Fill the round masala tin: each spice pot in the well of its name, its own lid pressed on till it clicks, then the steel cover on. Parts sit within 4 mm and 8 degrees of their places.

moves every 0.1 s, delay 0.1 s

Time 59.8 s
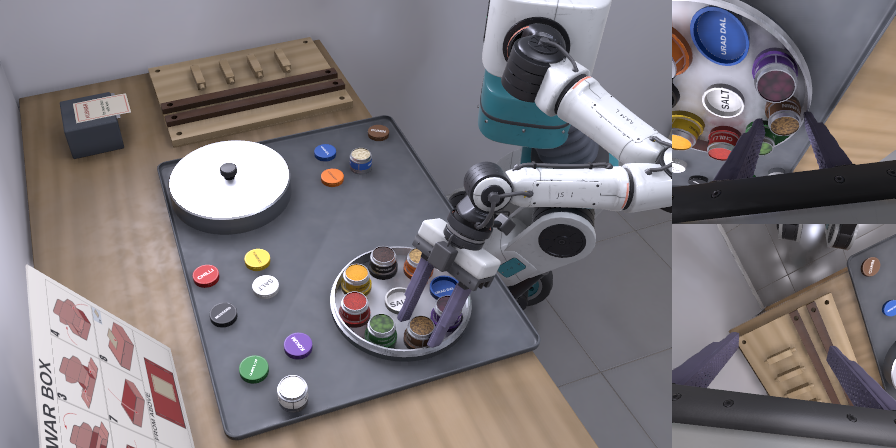C544 R488687634500600500474500403128e553632671 L525739431465589471564500423058e623683458

L496482498501500499500e493495494
L490482494502499497500e482493487
L479489488503498496500
L468497483504498495500
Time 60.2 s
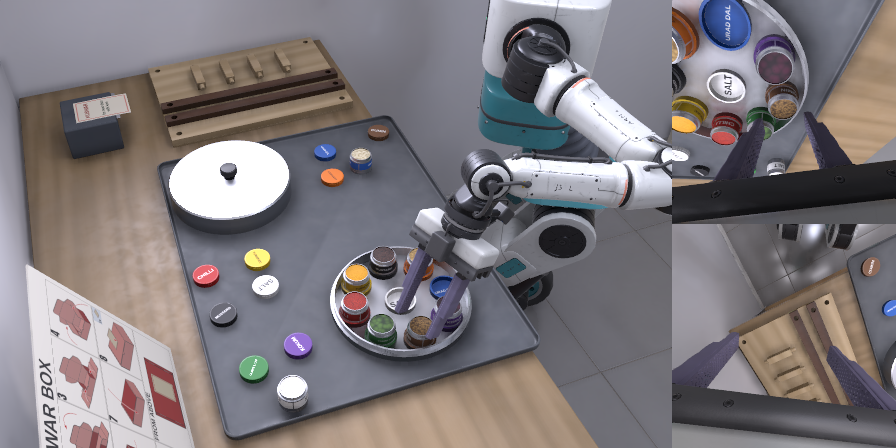C544 R489687634500600500475500403128e553632671 L522731429468591472565500424058e615681452

L462501479505498495500
L459501477505498495500
L458500477504498495500
L458500477504498495500
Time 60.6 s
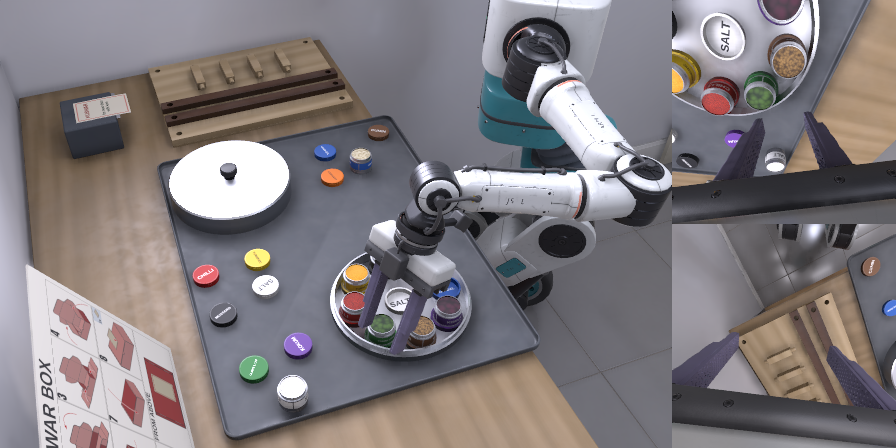C544 R489687634500600500474500403128e553632671 L505731419476595479567500426058e591676444

L458501476504497496500
L458501476504497496500
L462502478503498496500
L466504481503498496500
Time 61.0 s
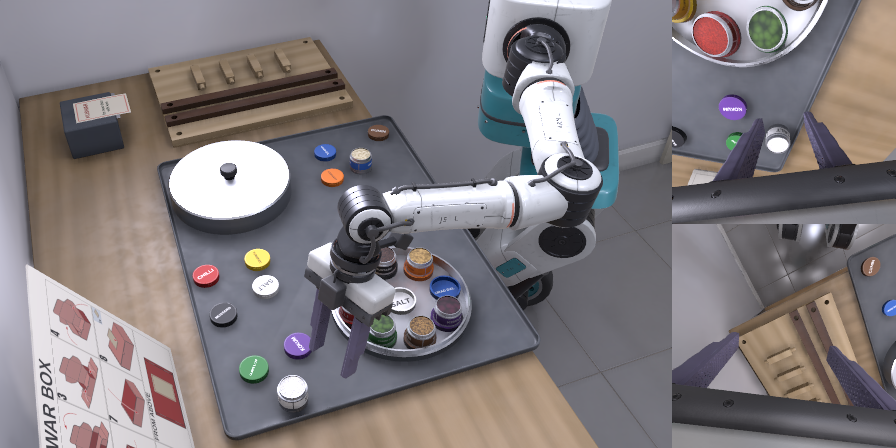C544 R488687634500600500474500403128e553632671 L486732410484598486570501429058e564673444

L474505484503498496500
L482505489502499497500
L491504493500499499500
hold
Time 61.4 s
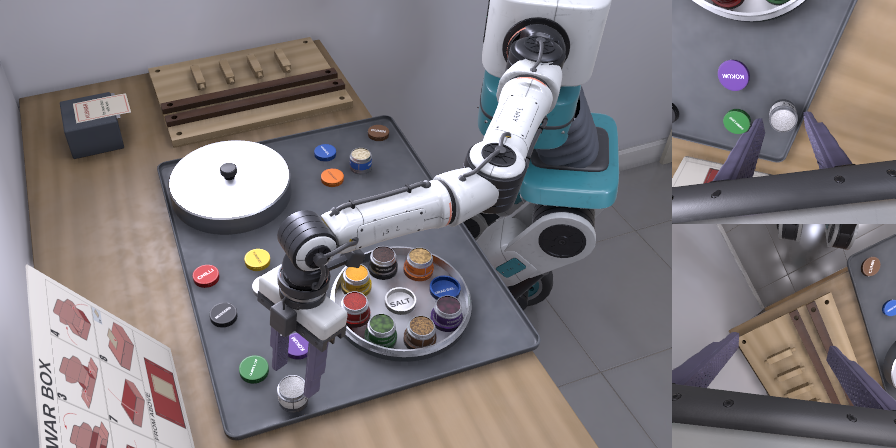C544 R488687634500600500474500403128e553632671 L475734404490599491572501430058e545672450

L500500498
hold
hold
L500507499
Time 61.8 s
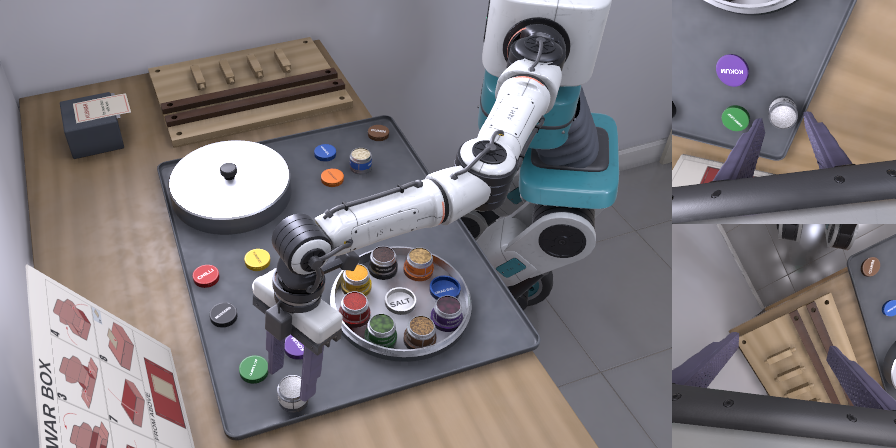C544 R488687634500600500474500403128e553632671 L475734404490599490572500431058e546673450

L500515499
L500516499
L500512500500500500460
L500507500500500500460
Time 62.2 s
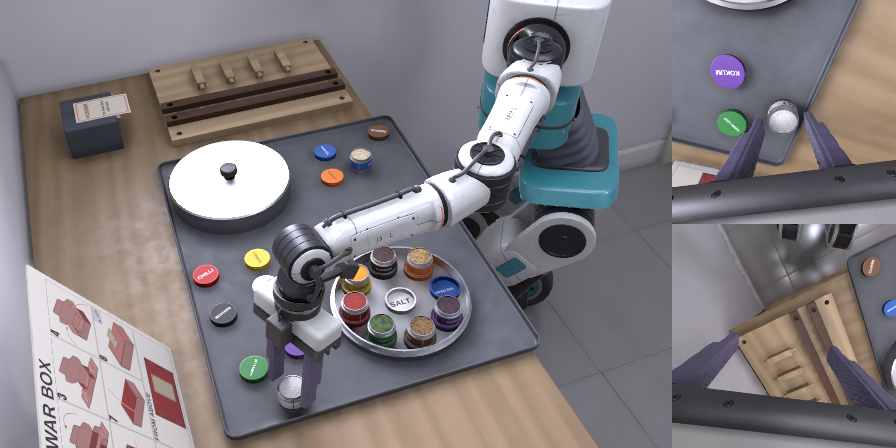C544 R488687634500600500474500403128e553632671 L475740403490599490572500431058e546674450

L500503500500500500460
L500501500500500500460
L500501500500500500490
L500501500500500500490
L500501500500500500490
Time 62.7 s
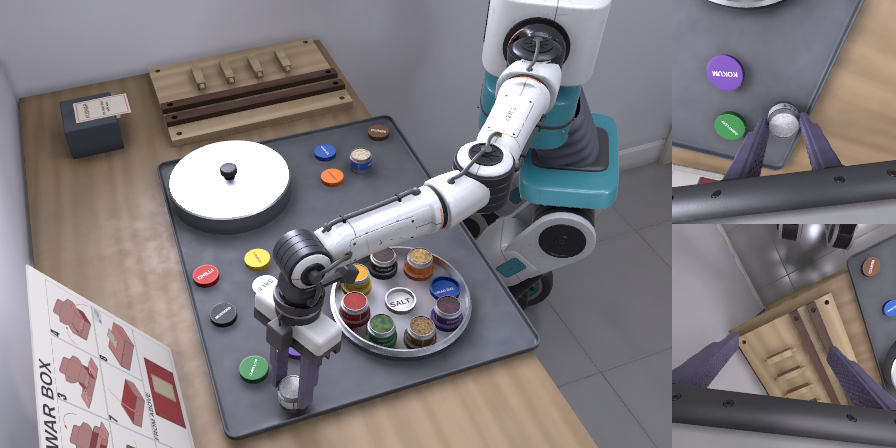C544 R489687634500600500474500403128e553632671 L475741404490599489572500431045e546674450

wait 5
L500493500
L501484501
L504475504
L509471510
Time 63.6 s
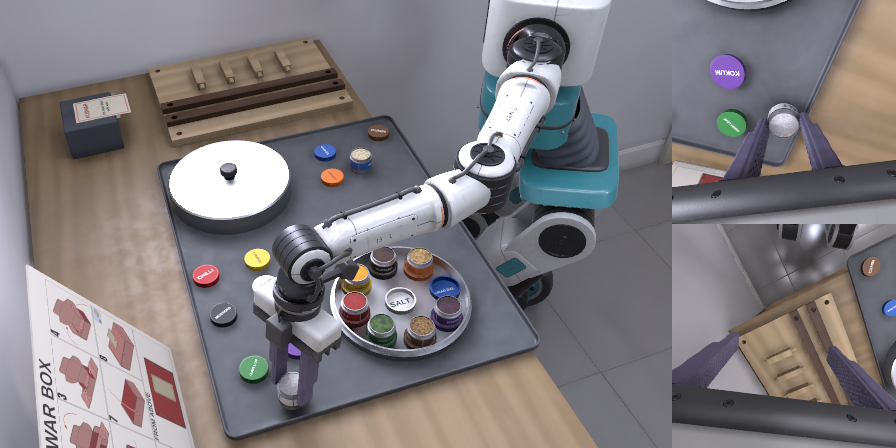C544 R488688634500600500474500403128e553632671 L475736404490599490572500431045e547673449

L519474521
L528481530
Re501500500 L534490536e546508489
L537497540
